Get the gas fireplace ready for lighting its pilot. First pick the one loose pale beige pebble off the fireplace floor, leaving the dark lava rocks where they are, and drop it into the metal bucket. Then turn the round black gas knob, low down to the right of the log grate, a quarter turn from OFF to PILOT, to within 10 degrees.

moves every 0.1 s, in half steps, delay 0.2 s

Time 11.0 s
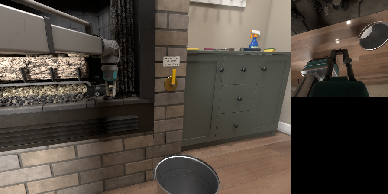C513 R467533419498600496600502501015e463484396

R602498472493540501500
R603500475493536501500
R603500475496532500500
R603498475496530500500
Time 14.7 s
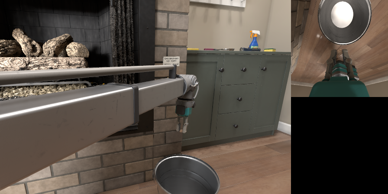C513 R540570398492599489581500441015e529523384

R500556500e498544499
R500558500e498544499
R500558500e498544499
R500556500e498544499
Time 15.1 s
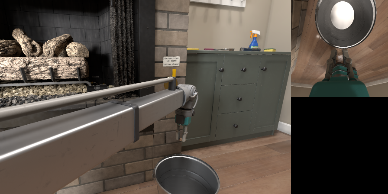C513 R540580398492599489581500441015e529533384

R500556500e498544499
R500558500e498544499
R500558500e498544499
R500554500e500544500
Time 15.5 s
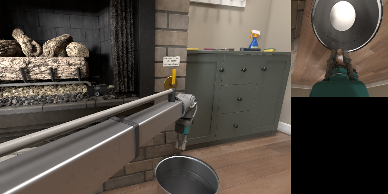C513 R540590398492599489581500441015e529543384

R500546500e500544500
R500536500e500536500
R500522500e500522500
hold
